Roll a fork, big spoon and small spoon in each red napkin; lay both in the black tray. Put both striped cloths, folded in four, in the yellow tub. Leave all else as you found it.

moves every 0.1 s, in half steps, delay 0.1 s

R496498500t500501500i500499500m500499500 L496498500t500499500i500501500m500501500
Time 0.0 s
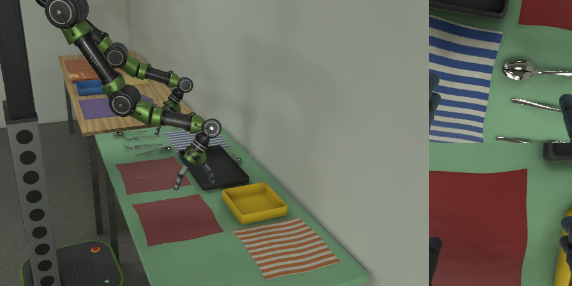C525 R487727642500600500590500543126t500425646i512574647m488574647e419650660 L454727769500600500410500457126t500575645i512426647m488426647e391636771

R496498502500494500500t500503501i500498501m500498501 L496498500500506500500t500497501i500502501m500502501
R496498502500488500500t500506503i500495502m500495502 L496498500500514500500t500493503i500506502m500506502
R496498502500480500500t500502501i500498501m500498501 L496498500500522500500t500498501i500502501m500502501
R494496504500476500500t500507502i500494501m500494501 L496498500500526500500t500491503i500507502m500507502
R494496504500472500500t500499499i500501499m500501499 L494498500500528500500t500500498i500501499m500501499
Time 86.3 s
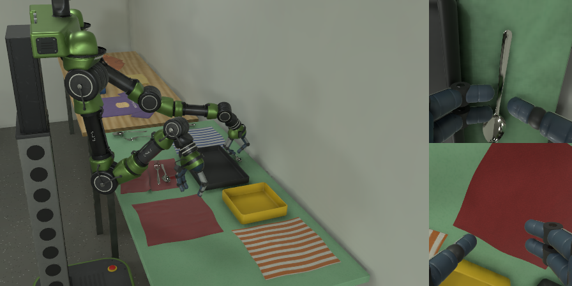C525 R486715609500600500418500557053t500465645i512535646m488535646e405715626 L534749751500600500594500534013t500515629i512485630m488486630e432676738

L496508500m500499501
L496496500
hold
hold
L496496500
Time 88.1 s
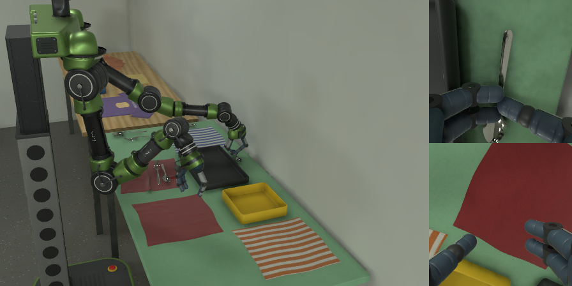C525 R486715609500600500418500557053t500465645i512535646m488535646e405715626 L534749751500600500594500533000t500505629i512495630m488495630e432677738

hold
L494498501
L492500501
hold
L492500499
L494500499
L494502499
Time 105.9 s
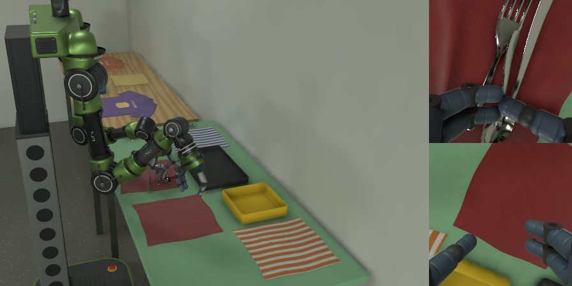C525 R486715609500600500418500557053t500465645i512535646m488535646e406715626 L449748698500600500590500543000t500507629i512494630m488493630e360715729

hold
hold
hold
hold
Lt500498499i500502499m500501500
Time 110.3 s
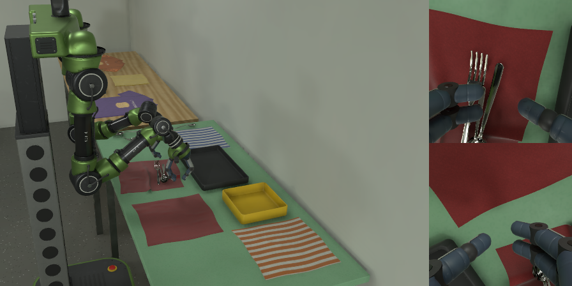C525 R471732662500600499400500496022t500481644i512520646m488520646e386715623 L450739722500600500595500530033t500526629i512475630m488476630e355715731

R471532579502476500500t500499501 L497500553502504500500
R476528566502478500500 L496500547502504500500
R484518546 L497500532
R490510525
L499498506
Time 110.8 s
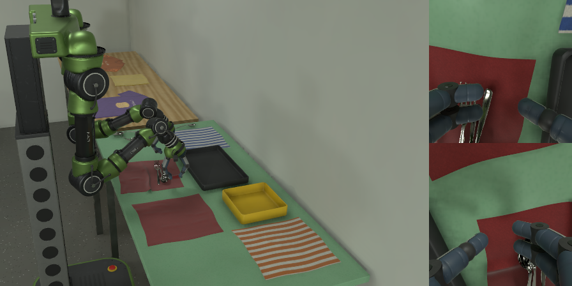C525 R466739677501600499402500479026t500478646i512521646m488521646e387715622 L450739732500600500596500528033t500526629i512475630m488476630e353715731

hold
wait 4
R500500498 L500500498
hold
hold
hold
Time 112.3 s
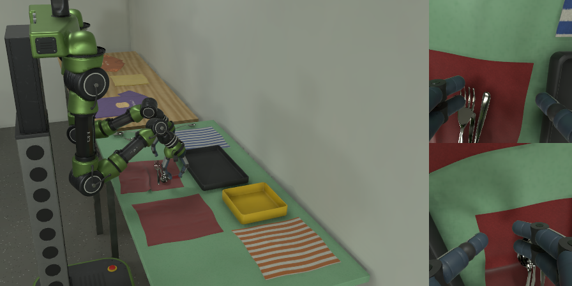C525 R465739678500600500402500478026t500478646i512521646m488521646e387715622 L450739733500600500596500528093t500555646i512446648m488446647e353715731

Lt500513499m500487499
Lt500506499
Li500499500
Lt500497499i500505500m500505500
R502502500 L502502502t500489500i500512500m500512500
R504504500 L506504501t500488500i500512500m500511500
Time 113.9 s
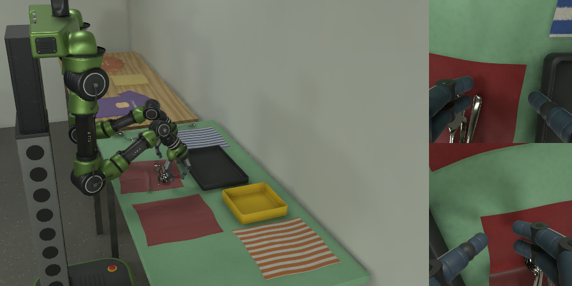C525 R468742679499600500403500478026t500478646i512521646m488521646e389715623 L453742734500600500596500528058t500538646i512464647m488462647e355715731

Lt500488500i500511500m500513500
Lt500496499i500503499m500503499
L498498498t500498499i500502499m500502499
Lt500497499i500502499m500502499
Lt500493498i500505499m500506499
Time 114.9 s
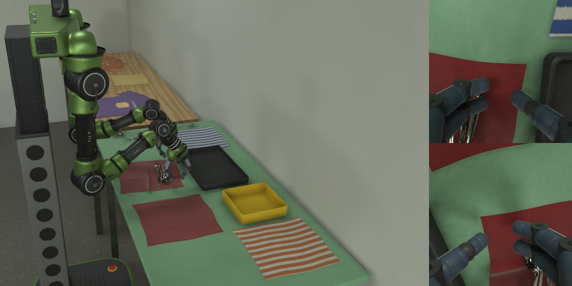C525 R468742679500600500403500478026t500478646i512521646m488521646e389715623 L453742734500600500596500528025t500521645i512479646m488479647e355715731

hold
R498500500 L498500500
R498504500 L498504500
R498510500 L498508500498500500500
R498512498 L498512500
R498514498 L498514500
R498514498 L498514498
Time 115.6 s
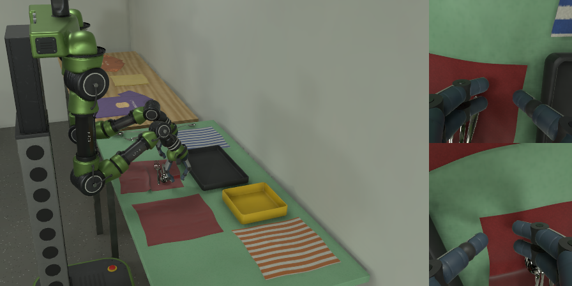C525 R468743679499600500403499478026t500478646i512521646m488521646e388715623 L453743734500600500596500528026t500522646i512479647m488479647e355715731

R498514500 L498514498
R498514500 L498514498
R498514500 L498514500
R498514498500502498500 L498514500
R498512498 L498514500
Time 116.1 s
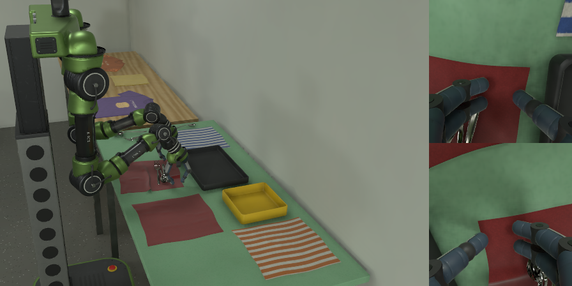C525 R468746679499600500403499478026t500478646i512521646m488521646e388715622 L453746734500600499596500528026t500522646i512479647m488479647e354715731

R498512498 L498514500
R498512500 L498512498
hold
hold
hold
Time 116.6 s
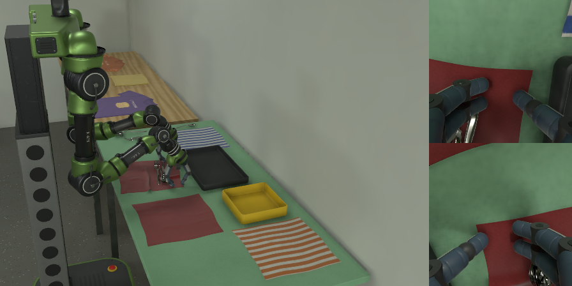C525 R468748679500600500402500478026t500478646i512521646m488521646e387715621 L453748734500600499596500528026t500522646i512479647m488479647e353715731

hold
R498500498 L498500500
R496500498
hold
L500500500
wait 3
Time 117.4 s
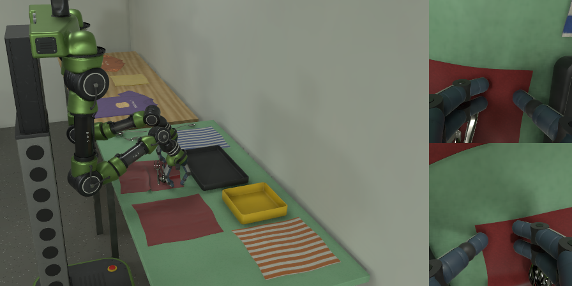C525 R467749679500600500402500478026t500478646i512521646m488521646e386715621 L453749734500600499596500528026t500522646i512479647m488479647e353715731

hold
R498500500 L498500500
R498502500 L498502500
R498504500 L498504500
R498506498 L498506498
R498506498
hold
Rt500503499i500499500m500499500 Lt500497499i500502499m500502499
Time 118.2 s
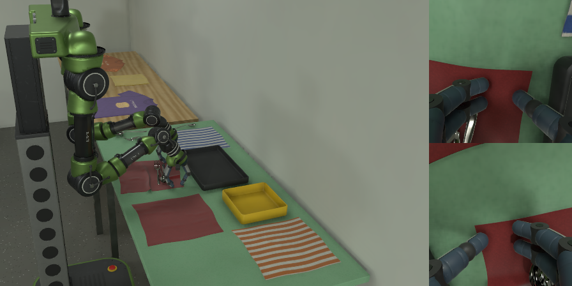C525 R467749679501600500402501478026t500478646i512521646m488521646e386715621 L453749734500600500596500528026t500522646i512479647m488479647e353715731

R496504498t500508498i500495499m500495499 L494504499t500493498i500505499m500505499
R494504499t500514495i500490497m500491497 Lt500488496i500508498m500509498
R492504499t500515494i500488496m500489496 L492502499t500486495i500511497m500511497
R492502499t500511495i500490497m500490497 L494502499t500488495i500510497m500510497
R492500497t500506498m500493499 L492502497t500492497i500508498m500508498
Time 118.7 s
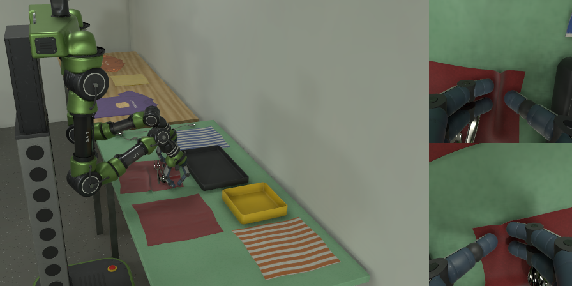C525 R467750679500600500402500479005t500491641i512513644m488514644e386715620 L453750734500600499596500528007t500511642i512486644m488487645e352715731

R492498497t500501501i500498500m500498500 Lt500495499i500506499m500506499
R492498497t500488506i500508504m500508504 L492500497
R492500499t500494504i500504503m500504503 L492502499t500495499i500505499m500505498
R492500499t500495504i500503503m500503503 L492504499m500506498
R492504499t500500502i500499502m500499502 L492504497t500494498i500505499
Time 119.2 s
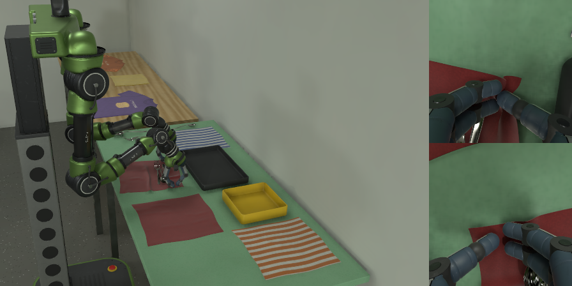C525 R466750678500600500402500478005t500489643i512512645m488512645e385714619 L452750733500600499596500528000t500505641i512493643m488492644e351715731

R490504497t500501502i500498502m500498502 L490504497
R490506497t500503501i500497501m500497501 L490504497t500493497i500505498m500506498
Rt500504501i500496501m500496501
R494506499t500504500i500496500m500495500 L494504499
R494506499t500499500i500495500m500495500 Lm500506498
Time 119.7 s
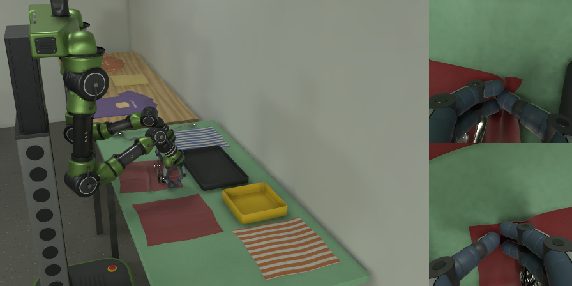C525 R465749678501600500402501478000t500491645i512508647m488508647e384714619 L450750733500600499596500528000t500505641i512494643m488493644e350715731

Ri500495500m500494500
Ri500495500
Rt500506498i500497498m500497498
Rt500513495i500493496m500493496
Rt500518492i500490494m500490494
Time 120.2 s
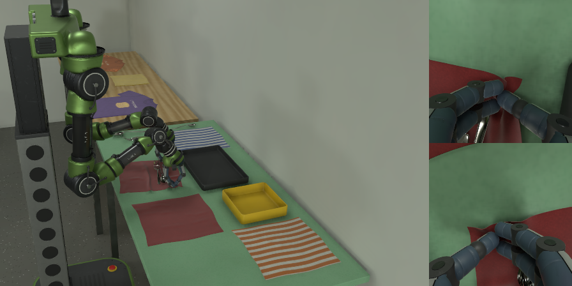C525 R464749678501600500402501478000t500490645i512502646m488501647e384714618 L450750733501600499596500528000t500505641i512494643m488493644e349715731

Rt500515493
hold
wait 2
R498498498 L498500500
R498494498 L498496498
R498490498 L496490498
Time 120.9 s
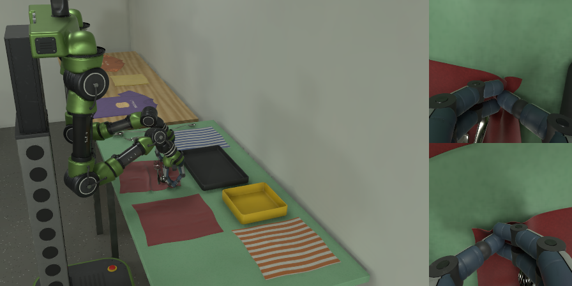C525 R464749678500600500402500478000t500496644i512501645m488501645e384714618 L450750733500600499596500528000t500505641i512494643m488493644e349715731

R498486500 L496486498i500505498
R496482500 L496482498502500502500
R496482500 L496480498m500507497
R496484498498500502500 L498480498
R498486498m500491495 L498484498
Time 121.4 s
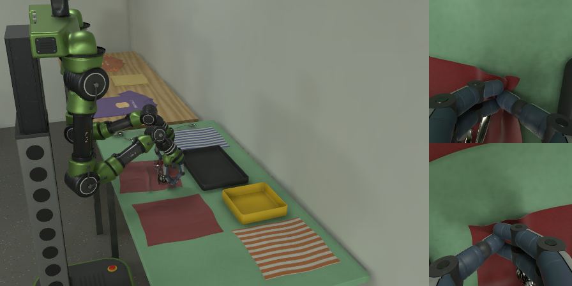C525 R464747678500600500402500478000t500496644i512501645m488501645e384714619 L450747733499600500596500528000t500505641i512494644m488493644e350715731

Lt500492497
Rt500510495i500493496m500493496
Rt500503499i500498499m500498499
Rt500499500i500501500m500501500 Li500506498
Ri500501500 Lm500508497
hold
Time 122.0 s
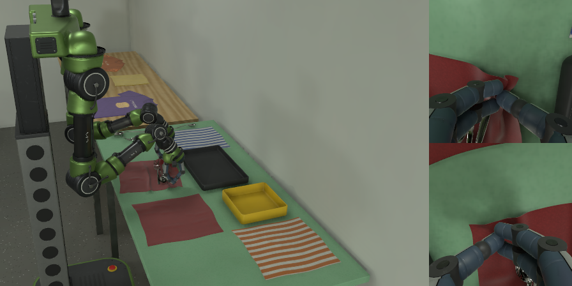C525 R464745678499600499402499479000t500494644i512503646m488503646e385715619 L450746733499600500596501528000t500504642i512494644m488493645e351715731

R500498500500498500500t500499500m500501500 Lt500492496i500507497
R500498502502496498500t500497501i500503501m500504501
R502498502502492498500t500492501i500510501m500510501
R502500502502490498500t500491501i500511501m500511501
R502500504500488500500i500509500
R504500504500488500500t500494500i500507500m500507500
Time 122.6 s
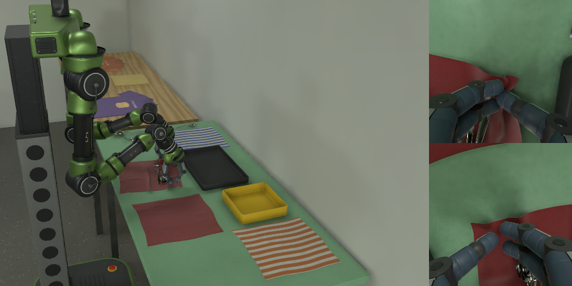C525 R464745678500600500403500475006t500487645i512510646m488511647e385714619 L450746733499600500596501528000t500505642i512494644m488493645e351715731

R504500504500490500500t500494500i500507500m500507500
R504500504502490498500t500495500
R502500502502492498500t500496500i500504500m500504500
R500502500
R498504500500496500500
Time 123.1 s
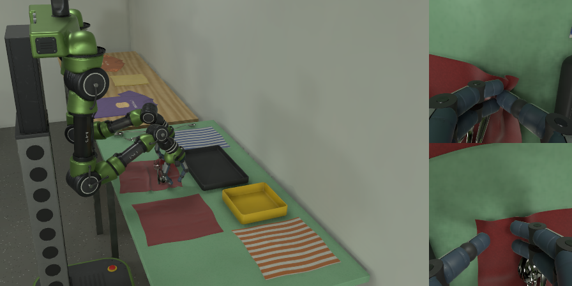C525 R465746679500600500405500468023t500479645i512520646m488520647e385715620 L450746733499600500596501528000t500505642i512494644m488493645e351715731

R498508500
R498512500
R500514500
R498512500
R498508500
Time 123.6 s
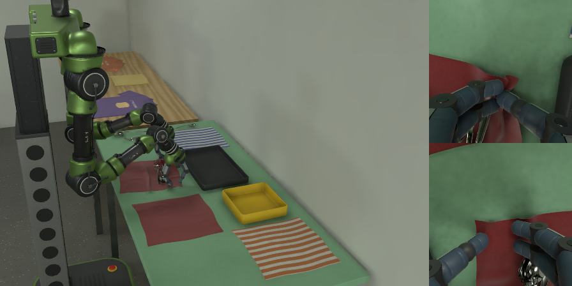C525 R465747679500600500406500467025t500478645i512521646m488521647e385715620 L450746733499600500596501528000t500505642i512494644m488493645e351715731

hold
hold
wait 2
R498502498
R498504498
R498506498
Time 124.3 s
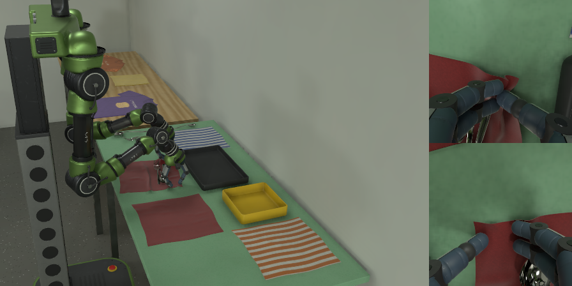C525 R465749679500600500406500467025t500478645i512521646m488521647e385714619 L450746733499600500596501528000t500505642i512494644m488493645e351715731

R498508500
R500508500
Rt500502500i500498500m500498500
R498508498t500505499i500496499m500495499
R496506498t500511496i500492497m500491497
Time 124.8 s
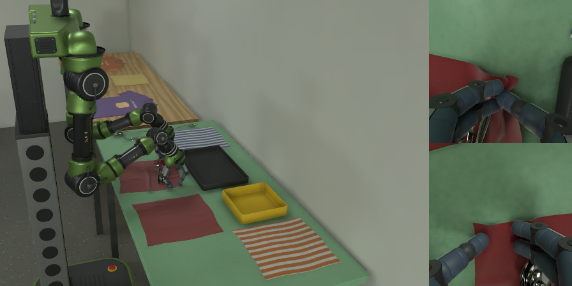C525 R465749679500600500406500467025t500479645i512521646m488521647e384714619 L449746733499600500596501528000t500505642i512494644m488493645e351715731

Rt500515494i500488496m500487496
R496504498
R496502498t500507498i500493499m500493498
R494502499t500504500i500496500m500495499
R494502499t500504500i500496500 L498498500
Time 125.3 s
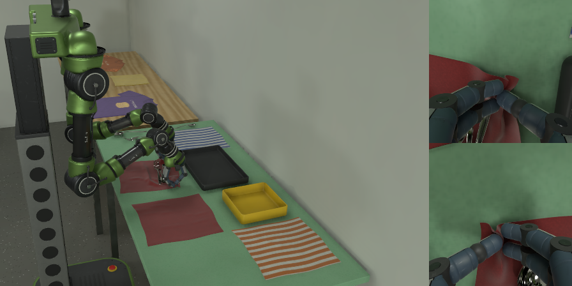C525 R465750679500600500406500467000t500493640i512509643m488509643e384714619 L450746733499600500596501528000t500505642i512494644m488493645e351715731

R494504499t500505499i500496499m500495499
R494504497t500506498i500495499m500494499
R494506497
R494506497i500495499
R494506497t500507497m500494498
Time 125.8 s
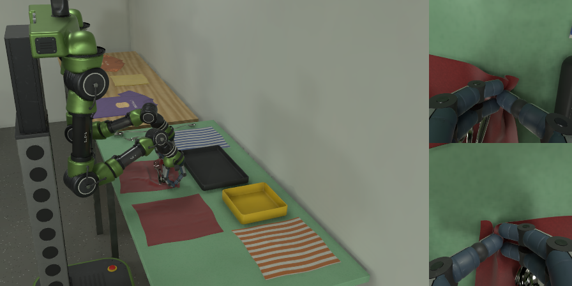C525 R464750679501600500406501467000t500493641i512506643m488506643e383714618 L450746733499600500596501528000t500505642i512494644m488493645e351715731

hold
Ri500495499
hold
Rt500508497
hold
R496506498
Rm500494498
Ri500495498
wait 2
R496500498 L498496498
R494494497 L498494498
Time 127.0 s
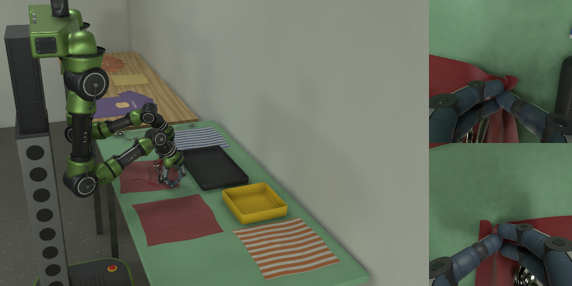C525 R464750679501600500406501467000t500493642i512505644m488506644e383714618 L450746733499600500596501528000t500505642i512494644m488493645e351715731

R494486497500502502500 L498492498500500498500
R496480496t500509496m500493498 L496490500
R496476498 L494490501
R494474497500502500500i500494498 L492490501
R492474497500502500500 L490490499
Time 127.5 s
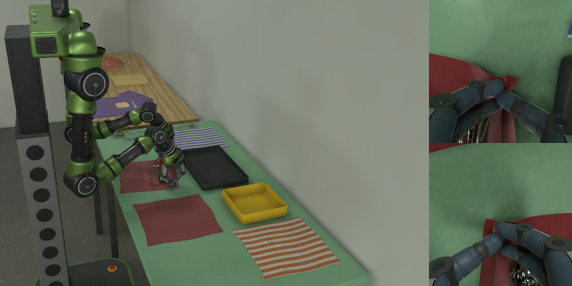C525 R463747678500600500405500467000t500494642i512506644m488506645e383714618 L449744733500600500596500528000t500505642i512494644m488493645e350715731

R490476495t500509496 L490488499
R488478495500504500500 L488486497
R485480493500504500500m500492497 L484486497
R479482492 L478486496
R475484490498504500500 L472486496
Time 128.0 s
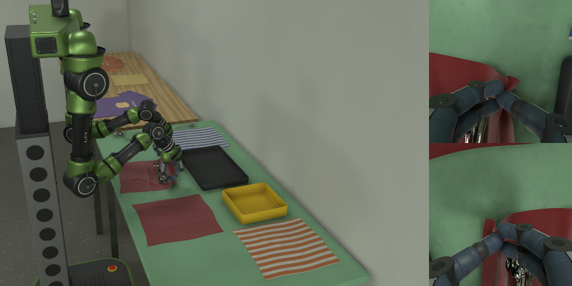C525 R461743677500600500405500469000t500494642i512506644m488506645e383714618 L447742733500600500596500528000t500505642i512494644m488493645e349715731

R469484491500504500500t500510496 L467486495
R467488491500506500500i500493497 L465488495
R467492491 L467492495
R469496491500504500500m500491496 L469496495
R473498492t500510495i500492497 L471498495
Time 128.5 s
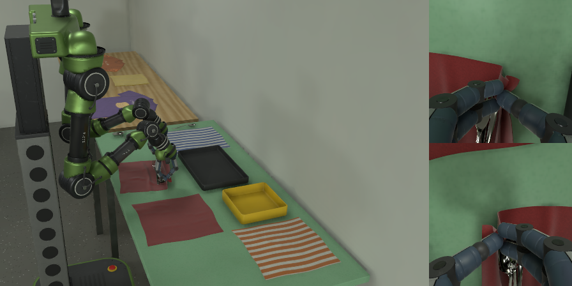C525 R456741676500600500404500472000t500494643i512506644m488506645e381713614 L441740732500600500596500528000t500505642i512494644m488493645e344715732

R475500492 L473500494
R475502494500502500500 L475500494
R477502494 L477502494
R479502494 L479502494
R481502494 L482504496
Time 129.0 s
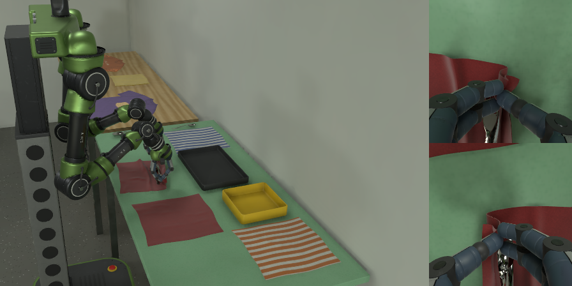C525 R451741675500600500404500474000t500494643i512505645m488506645e378712611 L437740731500600500596500528000t500505642i512494644m488493645e339714733

L488502497
hold
hold
R498500500
hold
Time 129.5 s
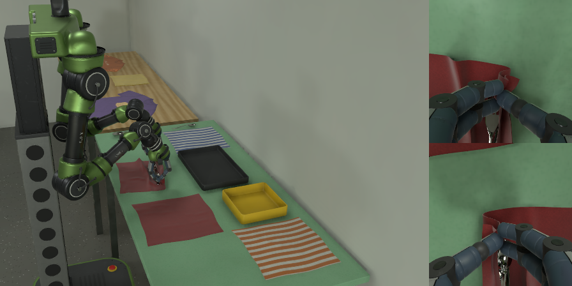C525 R449741674500600500404500474000t500494643i512505645m488506645e377712609 L435740730500600500596500528000t500505642i512494644m488493645e337713733

hold
R494500499498502500500 L492500499
R490500497 L486500497
R486500495 L480502496
R481500494500504500500 L476504496
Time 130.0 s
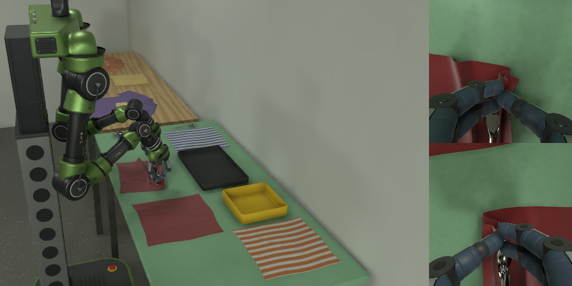C525 R449741674500600500403500474000t500494643i512505645m488506645e377712608 L434740730500600500596500528000t500505642i512494644m488493645e336713733

R477502492 L471506495
R475504492500504500500 L471508495
R475506492500504500500 L471510495
R477510494 L473510494
R479512494 L478512496
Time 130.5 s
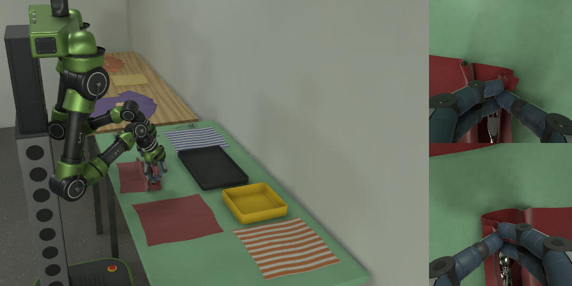C525 R444742673500600500403500477000t500494643i512505645m488506645e376711605 L429742729500600500596500528000t500505642i512494644m488493645e331712734

R484512495500502500500 L482510496
R488508497 L488508497
hold
hold
hold
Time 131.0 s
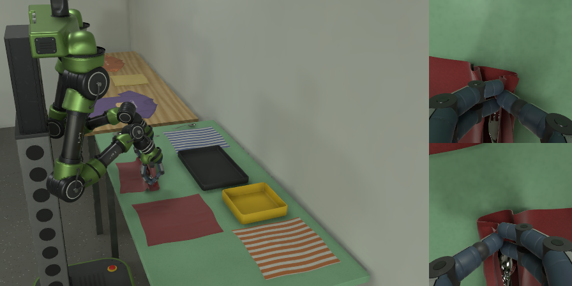C525 R442744672500600500403500478000t500494643i512505645m488506645e375710602 L426744728500600500596500528000t500505642i512494644m488493645e327710736

hold
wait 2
R504496500 L502496502
R508494501 L508494503498498500500
R512492501 L512492505
R514490503 L514492505
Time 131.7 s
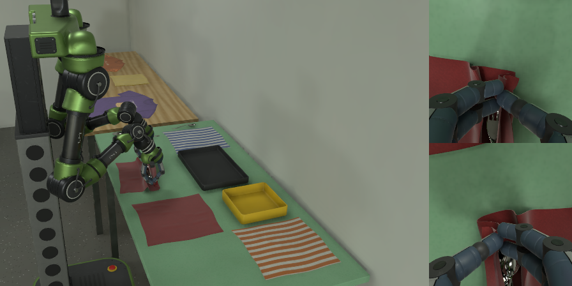C525 R442743672500600500403500478000t500494643i512505645m488506645e375710602 L427743729500600500596500528000t500505642i512494644m488493645e327711735

R516488503 L516490505500500500500
R518486504 L519486506
R520484504 L521484506
R520482504 L521482506
R520480504 L521480506
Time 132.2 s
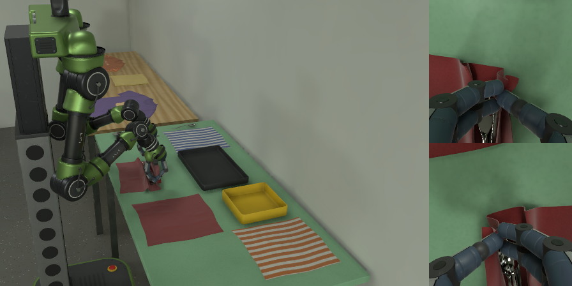C525 R446741673500600500403500478000t500494643i512505645m488506645e376711606 L430741730500600499596500528000t500505642i512494644m488493645e332712734

R520480504 L521478506
R518480502 L519478506
R516480503 L516480505
R514480503 L514480505
R512480503 L512482503
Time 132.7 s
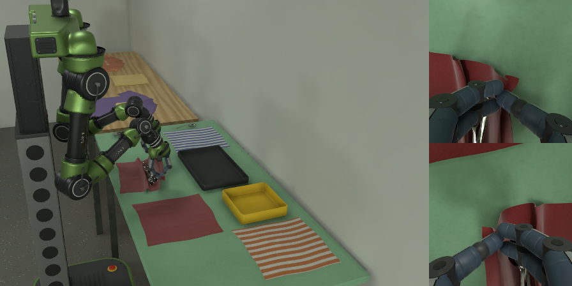C525 R450737674500600500403500478000t500494643i512505645m488506645e379712610 L434737731500600499596500528000t500505642i512494644m488493645e337713733

R510482501 L512482503
R508484501 L508486503
L504490502
R502494500
L500496500
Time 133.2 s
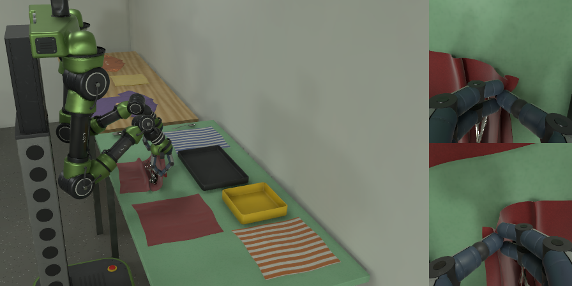C525 R452734675500600500403500478000t500494643i512505645m488506645e381713613 L437734731500600499596500528000t500505642i512494644m488493645e341714732

hold
hold
hold
hold
R494502499 L494500499
R488502497 L488502497
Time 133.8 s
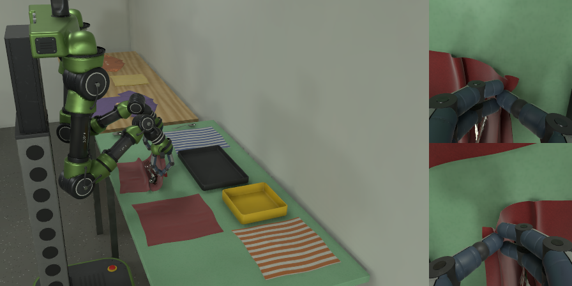C525 R452734675500600500403500478000t500494643i512505645m488506645e381713614 L437734731500600499596500528000t500505642i512494644m488493645e342714732

R484504495 L484504495
R481504494 L480504496
R479506494 L478506496
R477508494 L475508494
R475510492 L475510494
